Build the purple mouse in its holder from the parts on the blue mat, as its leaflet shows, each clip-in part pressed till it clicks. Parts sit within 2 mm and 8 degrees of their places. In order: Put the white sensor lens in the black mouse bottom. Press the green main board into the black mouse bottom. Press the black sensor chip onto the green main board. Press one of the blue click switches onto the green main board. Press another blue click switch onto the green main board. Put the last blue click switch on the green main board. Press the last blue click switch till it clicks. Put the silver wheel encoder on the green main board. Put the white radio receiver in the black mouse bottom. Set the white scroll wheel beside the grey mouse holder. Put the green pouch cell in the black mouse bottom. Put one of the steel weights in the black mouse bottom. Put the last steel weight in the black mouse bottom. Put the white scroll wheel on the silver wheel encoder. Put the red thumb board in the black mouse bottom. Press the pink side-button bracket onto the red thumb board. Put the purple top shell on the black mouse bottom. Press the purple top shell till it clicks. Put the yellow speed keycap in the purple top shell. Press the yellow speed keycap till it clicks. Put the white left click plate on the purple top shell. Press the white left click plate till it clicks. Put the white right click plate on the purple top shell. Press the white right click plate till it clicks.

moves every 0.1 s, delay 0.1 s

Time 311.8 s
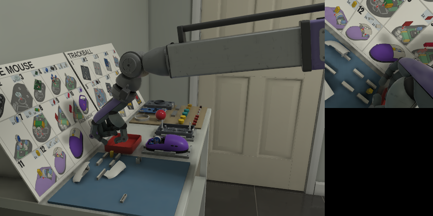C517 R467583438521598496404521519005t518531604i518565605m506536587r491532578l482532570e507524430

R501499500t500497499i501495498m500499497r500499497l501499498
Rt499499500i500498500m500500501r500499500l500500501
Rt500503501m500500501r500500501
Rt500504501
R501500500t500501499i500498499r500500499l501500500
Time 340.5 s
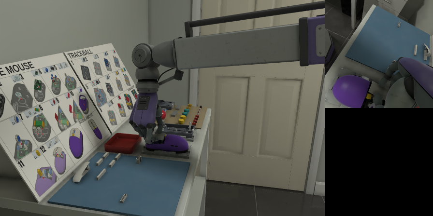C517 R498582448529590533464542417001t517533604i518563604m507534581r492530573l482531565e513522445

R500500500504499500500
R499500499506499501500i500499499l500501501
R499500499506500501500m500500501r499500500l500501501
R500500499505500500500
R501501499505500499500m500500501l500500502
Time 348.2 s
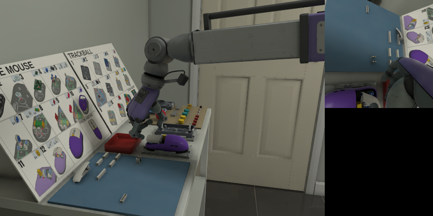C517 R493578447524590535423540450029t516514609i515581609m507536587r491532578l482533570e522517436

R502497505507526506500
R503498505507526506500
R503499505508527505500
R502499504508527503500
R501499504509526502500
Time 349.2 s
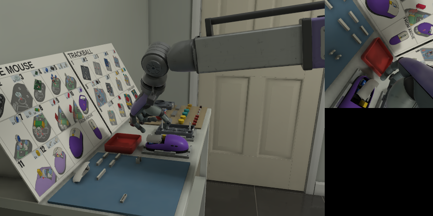C517 R495577452545585526417530547037t515509614i515586615m507536587r491532578l482533570e521520421

R501499506508525497500
R501499503505515497500
R502499501502506498500
hold
hold
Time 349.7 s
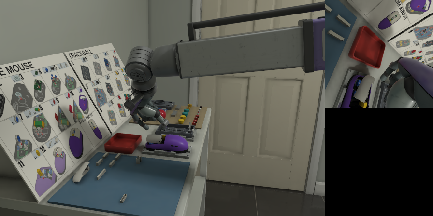C517 R496577453555581519435527571037t515509614i515586615m507536587r491532578l482533570e512522419

R501500500
R500502500
R500504500
R501504499
R501504499
R500504499
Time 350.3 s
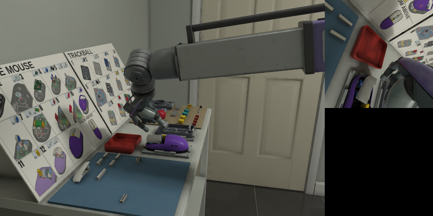C517 R495579453555581519435528571037t515509614i515586615m507536587r491532578l482533570e511524419

R500505499
R500505499
R501505500500499500500
R501504500
R501503500
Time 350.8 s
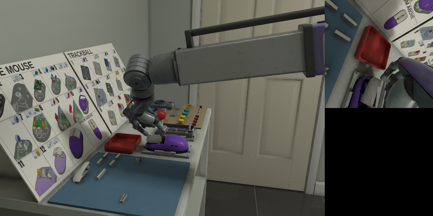C517 R495582452555581519435528571037t515509614i515586615m507536587r491532578l482533570e511527418

R501503500
R501502500
R502502500
hold
R501500501
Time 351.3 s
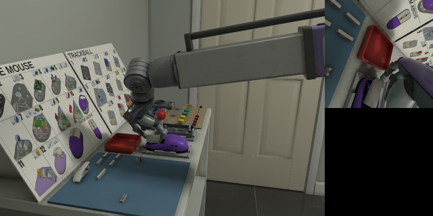C517 R495584452555581519435528571037t515509614i515586615m507536587r491532578l482533570e511528418

hold
hold
hold
Rt500503494i500496495
Rt500503498i500497499r500500499
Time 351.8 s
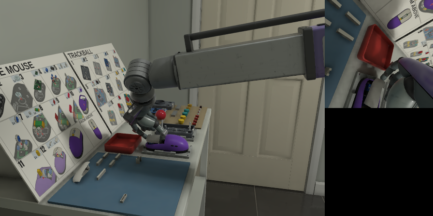C517 R495584452555581519435528571036t515510614i515586615m507536587r491532578l482533570e511529418

Rt501505500i501494500m500499497r500499497l501499499
Rt500501498i500499498m499500500r500500499l501500501
Rt500500499i500501499
Rt500502499i500498500m500500499r500500499l501500500
Rt500505499i501494499m501498496r500499496l501499496
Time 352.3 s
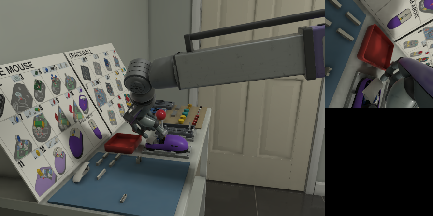C517 R495584452555581519435528571030t515514610i515582612m506536587r491532578l482532570e511529418

Ri501494499m501498496l502499496
Rm500498496r500499496l502499496
Rm500498496r500499496l501499496
Ri500499499m500499496r500499496l501499496
Rm500499496r500499496l501499496
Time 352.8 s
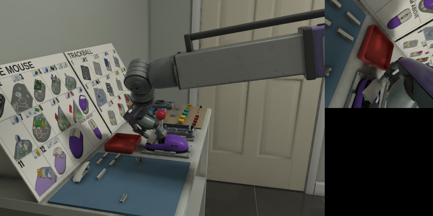C517 R495584453555581519435528571021t515518609i516577612m506533580r492530573l483530563e511529418

Rm500499496r500499496l501500497
Rt500501499m500499496r500499496
Rm500499496r500499496l500501498
Rm500500497r500500496
Ri500500499m500500497r500500496l500501499
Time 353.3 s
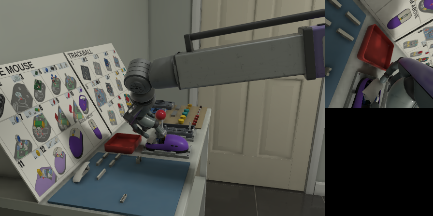C517 R495584452555581519435528571019t515519608i516576611m507531574r492528568l483530558e511529418

R502498500t501496499i500504498m500505513r499503511l499502513
R502497500t501499499i500501498m500504512r499502510l499501512
R502495501t500495499i499504498r500501505l499501507
R503493501t500497500i500503499m500502504r500501502l500501502
R503494501l500501502
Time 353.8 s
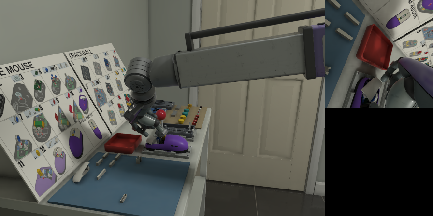C517 R495583453555581519435528571027t516516607i516579608m507536584r491531576l482531568e511528418

Ri500501500
hold
Rt500501499i500499499l500500501
R501496500t501505498i501496497
R501492500t501507497i501493498
R501490499498495500500t501509497i501491498
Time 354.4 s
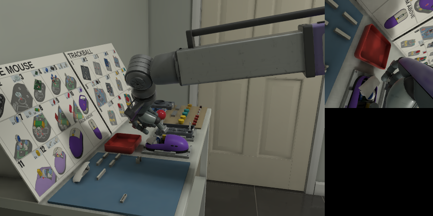C517 R496581453555581519435528571025t516518606i516578606m507537587r491532578l481532570e512526418

R501491498495489500500t501505499i500498499
R502494497492484499500i501496499m500499498r500499498l501500499
R502498497492483499500i500498500m499500500r500499500l501500501
R501500497492483499500t500503499i500496500r500500501
R501500497492483499500t500503499i500496500m500500501r500500501
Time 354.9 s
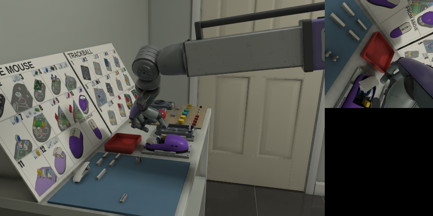C517 R496579451552582523421535550014t517524605i517571605m506536586r491531578l482532570e516522420

R501501497492483499500t500501499i500498499r500500499l500501500
R502501497492483499500t500498500i500500501r500500499l500501500
R501500497492483499500t500501500i500499500
R501500496492483499500t500501500i500498500r500500499
R502501497492483499500t500499500i500499500
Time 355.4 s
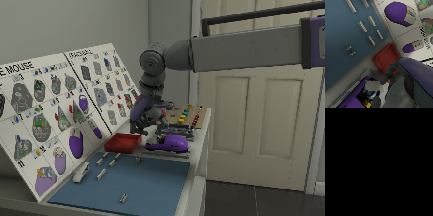C517 R495579450546585527411543518011t517526604i517569605m506536586r491531578l482532570e520520425

R502501497491483498500t500500501
R501500497491484498500t500501500
R501500497492484499500
R502501497492483499500
R502501497492483499500
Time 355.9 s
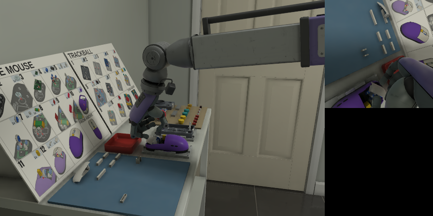C517 R495581448540587528412545484009t517527604i517568605m506536586r491531578l482532570e521520431

R501500498494488499500
hold
hold
hold
R501501500500500500500
R501503500500499499500
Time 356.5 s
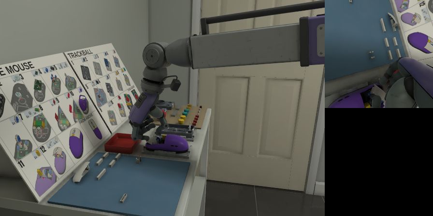C517 R495581447537589527416545468009t517528604i517568605m506536586r491531578l482532570e521520435

R500504501500498499500
R500505501499498499500
R500505500499498499500
R501505500500498499500
R501504500
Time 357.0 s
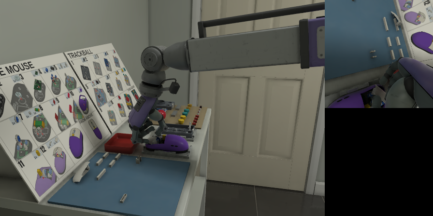C517 R495584447538588528418546466009t517528604i517568605m506536586r491531578l482532570e519522436

R501504500
R501503500
R501502501
R501501501
R501501500
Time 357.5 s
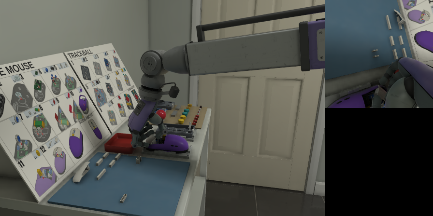C517 R495586447538588528419547465009t517528604i517568605m506536586r491531578l482532570e519524435

R501499500
hold
Rt501500501
hold
hold
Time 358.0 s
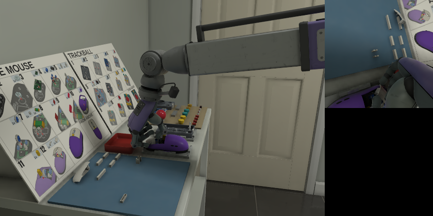C517 R495586447538588528419547465009t517528604i517568605m506536586r491531578l482532570e519524435

hold
Rt500498500i500502500
R502498500
R501498500501500499500t500497500i500501500
R500499501504500496500
R499500501506500494500t499500500
R500500501507499494500t500501500
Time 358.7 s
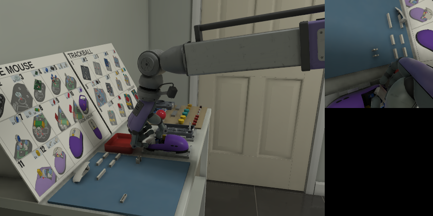C517 R495586447542585531421551467013t518525604i518570605m506536586r491531578l482532570e518524435

R500500501506499494500t500501500
R500500501505500495500
R500500500503500497500
hold
hold
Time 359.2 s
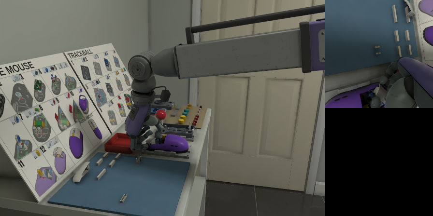C517 R494586448548579539426560471012t517526604i518570605m506536586r491531578l482532570e512525431

Rt500501500i500499500
Rt500504500i500496500
Rt500505500i500495500
Rt500500499i500499500
Rt501501499i501497498m500499498r500499498l501500499
Ri501496498m500498496r500499496l501499496
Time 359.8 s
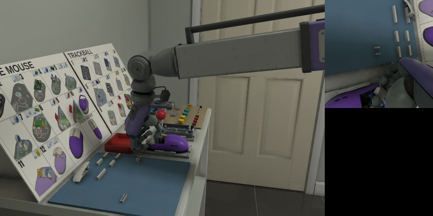C517 R494586448548579539426560471009t517528604i517568606m506536586r491531578l482532570e512525430

Rt500503499m500498496r500499496
Rm500498496r500499496l501499496
Rt500502500m500498496r500499496l501500496
Ri500496498m500499496r500499496
Rt500501500r500499496l501500498
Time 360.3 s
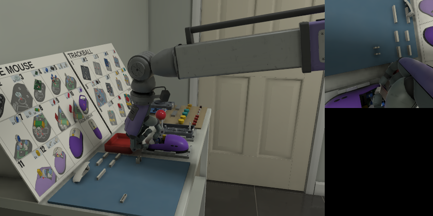C517 R494586448548579539426560471005t518530603i518567605m507533580r492530572l483531563e512525430

Rm500500497r500500496
Rl501500499
Rm500500498r500500497
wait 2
Ri501496499m500500499
R501499501m500500498r500500497l501500500
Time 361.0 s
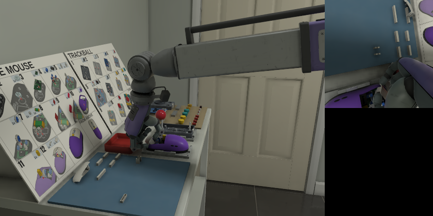C517 R494586448548579539426560471003t517531603i518567605m507533576r492529568l483531561e512525430

Rt501502500i501495499
R501499500t500502500
Ri500495498
hold
Rt500502499
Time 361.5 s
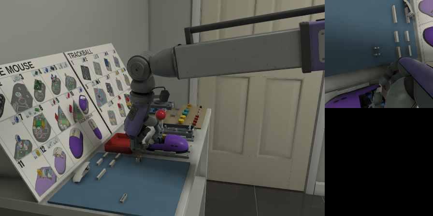C517 R494586448548579539426560471001t518533603i518565605m507533574r492529567l483531560e512525430

Ri501496499
hold
Ri501495498
hold
hold
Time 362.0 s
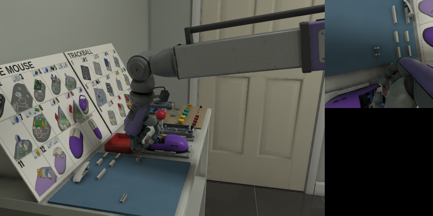C517 R494586448548579539426560471000t517534602i518565605m507533574r492529567l483531560e512525430

R502498501
R501497501
R501496501
R501496500t501502500
R501496500t501503500i501495499m500500499r499500497l500500499
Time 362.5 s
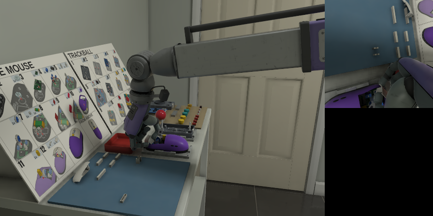C517 R494586448548579539426560471000t517533602i518564604m507533574r492529567l483531560e512525430

R501495500m500500498
R501494500
R502493500t500502499i500498499m500500501l501500501
R502492500m500500503r500501501l501500503
R501492500t500501499i499499499m500501505r500501503l501500505
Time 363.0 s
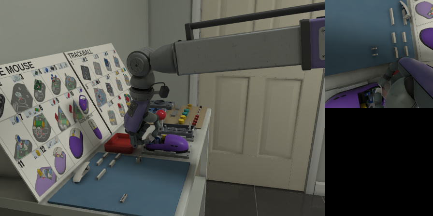C517 R494583448548579539426560471000t518533604i519562605m507533573r492529566l483531558e512523430

R501492500i500499500m500501505r500501504l500500505
R501492500m500501505r500500503l500500505
R501494501m500501504r500500503l500501504
Rm500501504r500500503l500501504
Rt500499500i500499499
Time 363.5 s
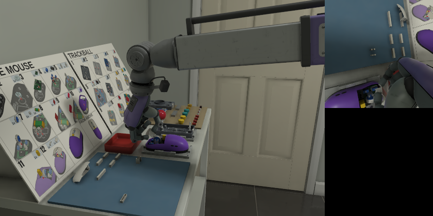C517 R494580448548579539426560471000t518534603i518564605m507534580r492530572l482531564e512520430

Rm500501503r500501501l500500503
R501497498r499501501
R503491491500498503500
R504486483499495506500t500500501m499501503r500501503l500501502
R506489478498493510500l500501502
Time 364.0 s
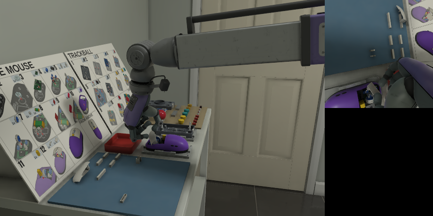C517 R494579446547579539425559470001t518533603i518563604m507535584r491531575l482531568e513518429

R504495484498494508500r500500502l500501502
Rm500501501
R501499500
R501499500l501500501
hold
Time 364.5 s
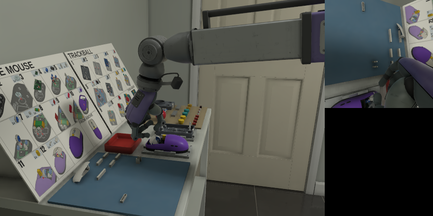C517 R494576440536584541422551463002t518533604i518563604m506536586r491531578l481532570e520516424

R501499500
R501500502499501500500t500498500i500502501
R500502505495505498500t500496500i499505501
R498504508491508496500t500496500
R497505510490510495500
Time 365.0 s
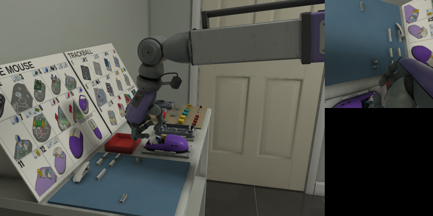C517 R494577440538585537422551464005t518531604i518565605m506536587r491531579l482532571e519516426

R498506509490510495500
R498506509489510496500
R498505510489510496500
R498505510489510495500
R499505508491509496500
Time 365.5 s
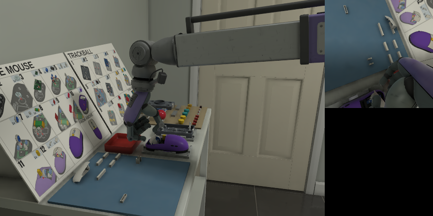C517 R493580444550586513420551468009t518528604i517568606m506536587r491531579l482532571e512520440

R500503505495505498500
hold
R501498500
R501498500500500500500
R501499500
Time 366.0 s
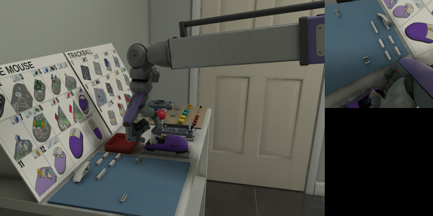C517 R492582446554584501420552470009t518528604i517568606m506536587r491531579l482532571e509522446

R503501500501501499500
R505502500501501498500
R506503500501501498500
R505503500
R505503500
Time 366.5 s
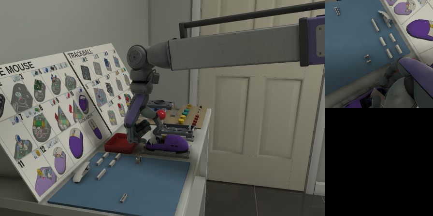C517 R494583446556583502421554472009t518528604i517568606m506536587r491531579l482532571e509523445

R505504500
R504504500
R503504500
R503503500
R503502500
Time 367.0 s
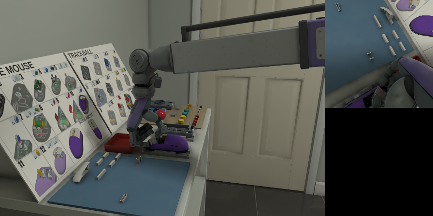C517 R495585446556583502421554472009t518528604i517568606m506536587r491531579l482532571e511525445

R502501500
hold
R501500500
hold
hold
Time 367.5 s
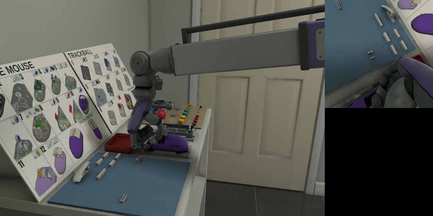C517 R496587446556583502421554472009t518528604i517568606m506536587r491531579l482532571e511526445

R501498500t499502500i500498500
Rt500505500i501495499
Ri501495499
Ri500500499
Rt500499500i500499500
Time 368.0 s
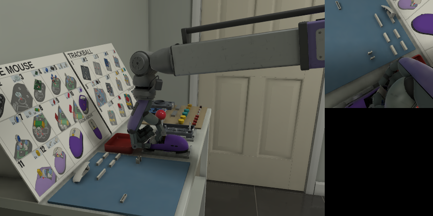C517 R496587446556583502421554472003t518532604i518565605m506536587r491531579l482532571e511526445

Rt500499499i500496499m500499499r500500498l500500499
Rt500500498i500495498m500498496r500499496l501499497
Rt500502499i501494498m500498496l502499496
Rt500503499i501494497m500498496r500499496l502499496
Rm500498496r500499496l502499496
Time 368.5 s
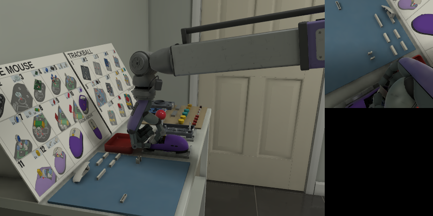C517 R495587446556583502421554472002t518532603i518564605m506535583r492530576l483531567e511526445

Rm500499496r500499496l501499496
Rm500499496r500499496l501500497
Rt501503499m501499496r500499496l501500498
Rm500499496r500499496l500500498
Rm500500497r500499496
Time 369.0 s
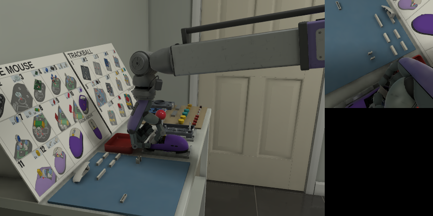C517 R496587446556583502421554472000t518533603i518564605m507532577r492529570l484530561e511526445

hold
Rm500500498r500500497l501501499
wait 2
R502497501
hold
R502496501
